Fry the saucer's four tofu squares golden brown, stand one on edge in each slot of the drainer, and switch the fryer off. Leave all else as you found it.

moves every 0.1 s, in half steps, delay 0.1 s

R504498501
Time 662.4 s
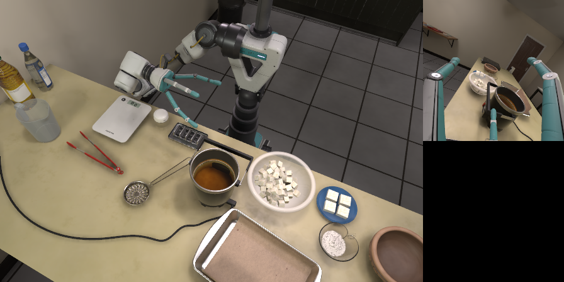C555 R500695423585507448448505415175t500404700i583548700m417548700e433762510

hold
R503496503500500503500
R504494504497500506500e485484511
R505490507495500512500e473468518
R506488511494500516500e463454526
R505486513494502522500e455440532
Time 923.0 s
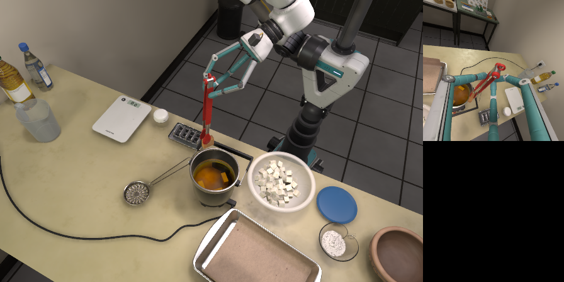C555 R501654404432558456446500584008t500477698i503501698m497502699e521632513

R465512616501456499500e415614650
R464526608501456499500e429624644
R465548598500456500500
R470566589500458500500
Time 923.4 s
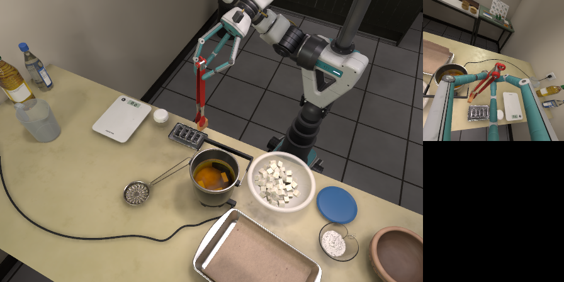C555 R495659420444559441428500569008t500477698i503501698m497502699e508652538

R474584576500460500500
R478598563501464499500
R484602548500472500500
R489596536500478500500
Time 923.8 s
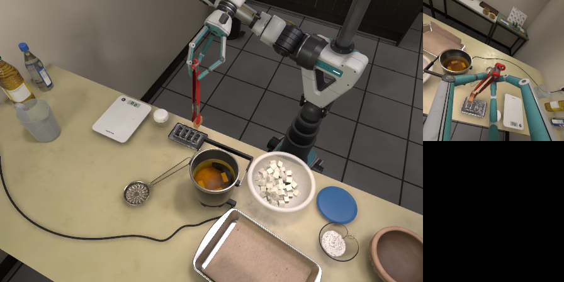C555 R491675431458559431414500552008t500477698i503501698m497502699e505675557

R495580523500486500500
R499564513500492500500
R500544506
R503528503501498499500
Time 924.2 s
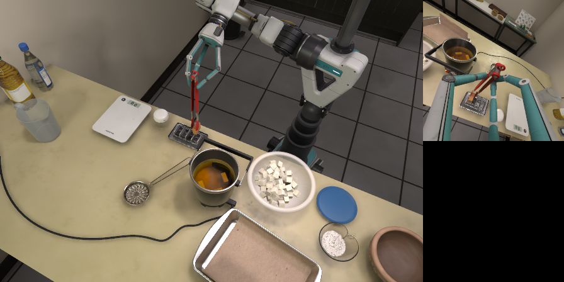C555 R490688434462558428411500546008t500477698i503501698m497502699e506686564

R504512501
hold
hold
hold
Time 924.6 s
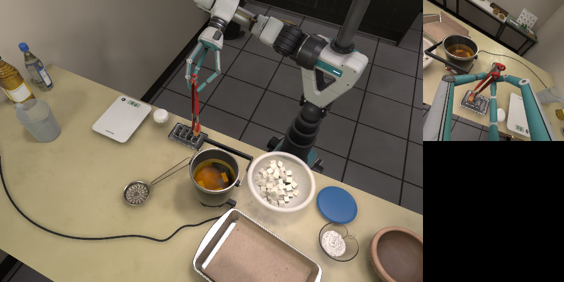C555 R490690434463559428411500546008t500477698i503501698m497502699e506687564

hold
hold
hold
hold
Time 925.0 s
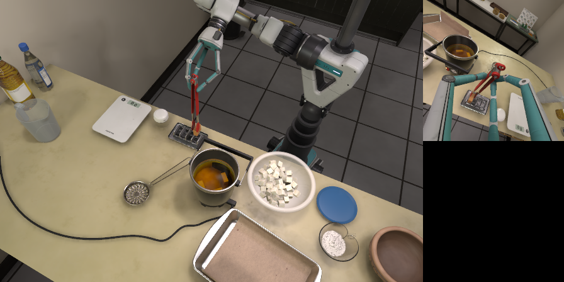C555 R490690434463559428411501546008t500477698i503501698m497502699e506687564

hold
hold
hold
hold
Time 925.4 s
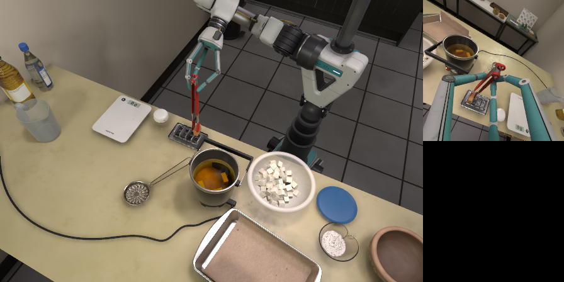C555 R490690434463559428411501546008t500477698i503501698m497502699e506687564

hold
hold
hold
hold
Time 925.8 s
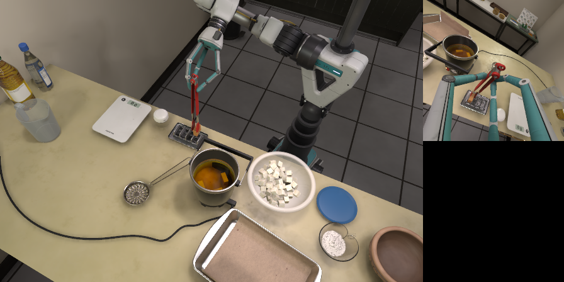C555 R490690434463559428411501546008t500477698i503501698m497502699e506687564

hold
R503498500
R504500498
R503504497500502503500
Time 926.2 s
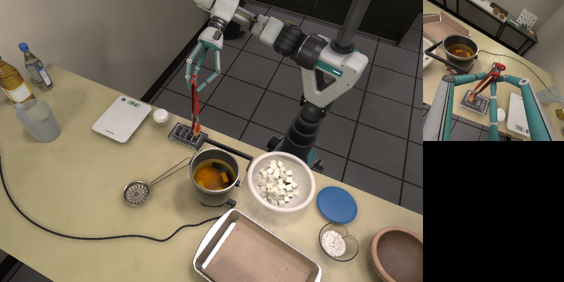C555 R490690434463559428411501546008t500477698i503501698m497502699e506687564

R504510496
R504516496500504500500
R501524496500504500500
R501530496500504500500
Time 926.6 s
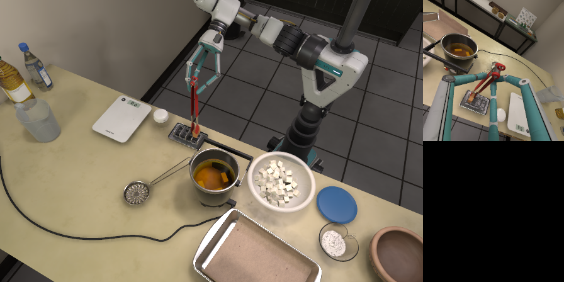C555 R490693434462559429412500547008t500477698i503501698m497502699e506687564

R503532497
R504530498
R504524501
R504520501
